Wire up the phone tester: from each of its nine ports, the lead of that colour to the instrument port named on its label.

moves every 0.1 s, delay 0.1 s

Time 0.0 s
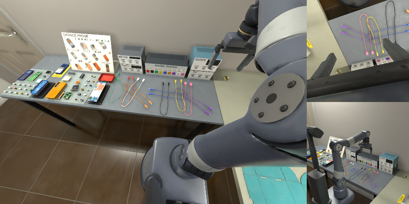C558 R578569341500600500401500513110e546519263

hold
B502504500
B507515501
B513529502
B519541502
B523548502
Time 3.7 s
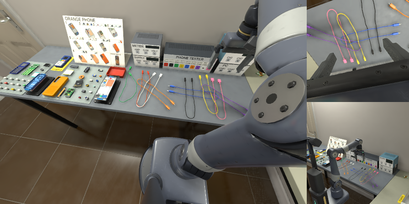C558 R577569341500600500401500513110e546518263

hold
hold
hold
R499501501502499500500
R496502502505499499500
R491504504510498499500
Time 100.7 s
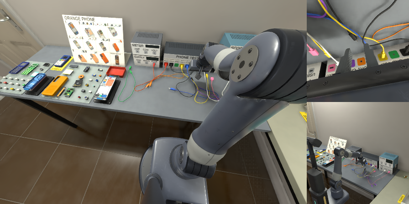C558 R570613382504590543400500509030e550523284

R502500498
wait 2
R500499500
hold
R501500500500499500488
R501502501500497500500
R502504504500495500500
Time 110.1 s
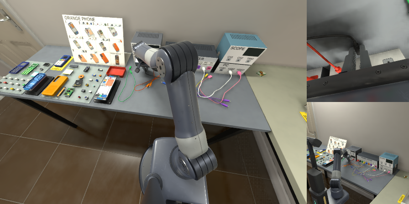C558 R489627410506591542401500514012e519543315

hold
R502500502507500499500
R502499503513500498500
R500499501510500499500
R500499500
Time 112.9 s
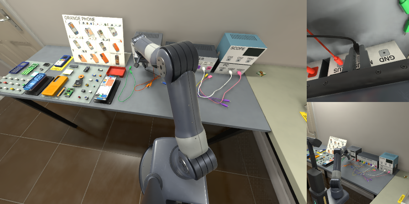C558 R489620412505592539401500515011e519543315

R502499507501500500500
R502499506
R502499506
R502499508501500500500
R502499510
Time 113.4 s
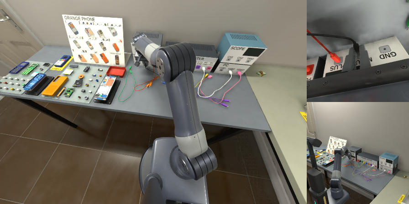C558 R489621416506592540401500514011e519545317

R503498512503500500500
R503498513504500500500
R503498513504500500500
R503498516505500500500
R503498516507500500500
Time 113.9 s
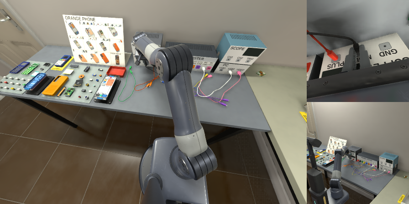C558 R490621419507591540401501515011e518548321

R502498516509500500500
R502498513507499500500
R502498511504499500500
R502498508502500501500
R502498505501500501500
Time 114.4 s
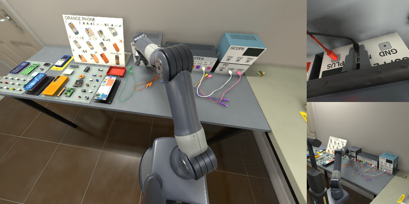C558 R490621419507590542401501514011e518547320

R501498502500500501500
R501499501499500501500
R501499500
R502499501500500500500
hold
hold
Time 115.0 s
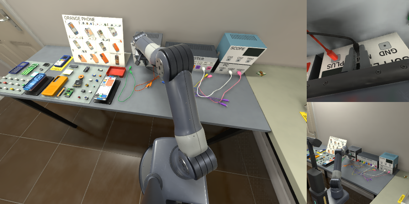C558 R490621418506591540401500514011e519547319

R501499500500500500513
hold
hold
hold
R501496497
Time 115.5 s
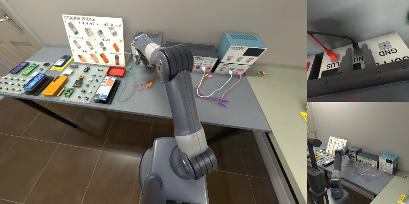C558 R490621418506591540401500514024e519547320

R500490494
R498482490501499500506
R495476484501497500500
R489479481500493500500
R480488480500488500500
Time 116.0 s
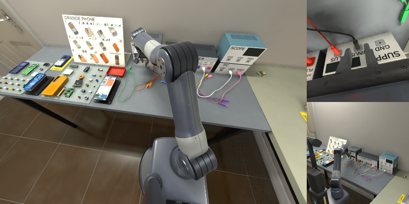C558 R488613413505591541401500511030e519543315

R474498481500484500500
R472501482500482500500
R472502482500482500500
R473502482501482501500
R473501482501482501500
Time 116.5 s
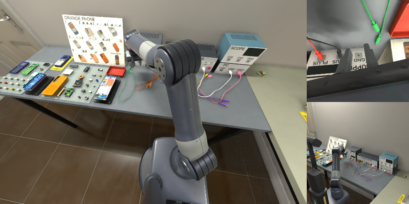C558 R473612404492591541402501480030e518539309

R475502483500483500500
R479502486500486500500
R486501491500491501500
R493500495500495501500
R498499497
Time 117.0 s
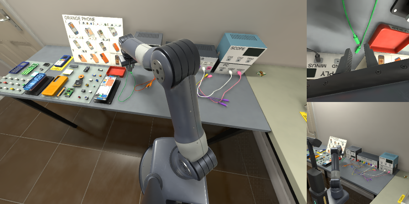C558 R462613397482591538410500457030e516538306

hold
hold
hold
R501499501498500499500
R501499502497501498500
R502500503494502497500
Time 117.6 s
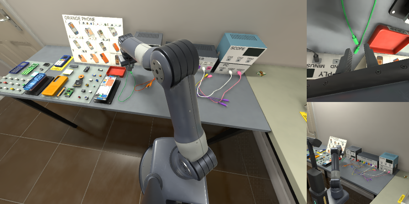C558 R462613397482591536410500456030e515538306

R502500503492503497500
R502500503494502497500
R502499501496501498500
R501499500498501499500
hold
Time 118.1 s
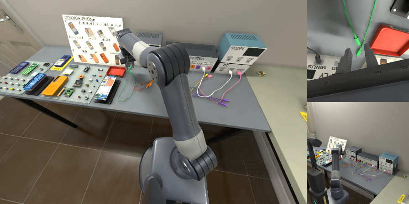C558 R463614399488595527409500459030e513543311

hold
hold
R502502498502499501494
R503506497503497502500
R504511496506496503500
R504515496508495504500
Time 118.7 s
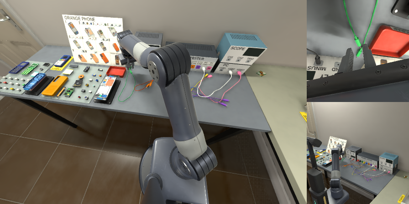C558 R463615398486595529409500458024e514542311

R503517499507496503500
R500517503504497502500
R497518507
R496515508
R495510510
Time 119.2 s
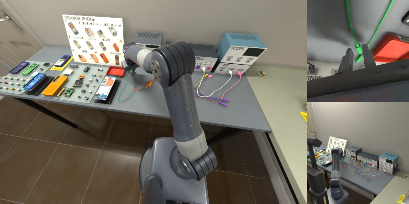C558 R463624399480591537412500452024e515541310

R495504509
R497501507
hold
R500499501
R500498500501500501477
